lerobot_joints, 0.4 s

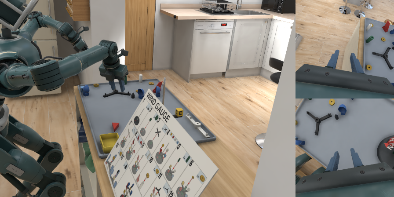R joints 126 62 -113 109 -71 70 -4, 466 -239 962, 26 29 -92, 74 -67 0, 36. L joints 137 69 -122 138 -110 70 72, 433 250 967, 67 0 -74, 0 -100 0, 36. Torso joints 269. Base. Camera 195 -1390 1450, 31 86 -41, 95 -32 4
{"right_j1.pos": 125.6, "right_j2.pos": 62.3, "right_j3.pos": -113.1, "right_j4.pos": 109.5, "right_j5.pos": -70.7, "right_j6.pos": 70.5, "right_j7.pos": -3.9, "right_grip.pos": 33, "left_j1.pos": 137.1, "left_j2.pos": 68.9, "left_j3.pos": -122.3, "left_j4.pos": 138.1, "left_j5.pos": -110.4, "left_j6.pos": 70.3, "left_j7.pos": 72.1, "left_grip.pos": 33, "t1.pos": 268.9, "forward.pos": 0.0, "left.pos": 0.0, "turn_left.pos": 0.0}

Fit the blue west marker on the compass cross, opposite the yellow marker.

{"right_j1.pos": 121.9, "right_j2.pos": 55.1, "right_j3.pos": -110.3, "right_j4.pos": 117.2, "right_j5.pos": -67.5, "right_j6.pos": 62.3, "right_j7.pos": -8.8, "right_grip.pos": 33, "left_j1.pos": 137.1, "left_j2.pos": 68.9, "left_j3.pos": -122.2, "left_j4.pos": 138.1, "left_j5.pos": -110.3, "left_j6.pos": 70.3, "left_j7.pos": 72.1, "left_grip.pos": 33, "t1.pos": 268.6, "forward.pos": 0.0, "left.pos": 0.0, "turn_left.pos": 0.0}
